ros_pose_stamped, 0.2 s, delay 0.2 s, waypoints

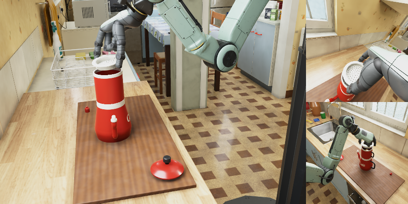R 613 293 279, 20 28 -94, 82 -57 0, 64, tips 19 1 149, 20 114 150, 8 54 76, -14 52 67. Camera 299 1202 538, 17 -90 -40, -98 -17 -4
pose: {position: {x: 0.6126, y: 0.2933, z: 0.2792}, orientation: {x: -0.873, y: -0.456, z: -0.153, w: 0.079}}
gripper: {position: 0.0638}
thumb: {thumb_x: 0.0193, thumb_y: 0.0010, thumb_z: 0.1492}
index: {index_x: 0.0196, index_y: 0.1136, index_z: 0.1502}
middle: {middle_x: 0.0082, middle_y: 0.0543, middle_z: 0.0759}
ring: {ring_x: -0.0135, ring_y: 0.0522, ring_z: 0.0670}

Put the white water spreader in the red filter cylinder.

pose: {position: {x: 0.6139, y: 0.2987, z: 0.2719}, orientation: {x: -0.874, y: -0.455, z: -0.155, w: 0.078}}
gripper: {position: 0.0478}
thumb: {thumb_x: 0.0202, thumb_y: 0.0129, thumb_z: 0.1499}
index: {index_x: 0.0206, index_y: 0.1017, index_z: 0.1521}
ring: {ring_x: -0.0135, ring_y: 0.0522, ring_z: 0.0669}
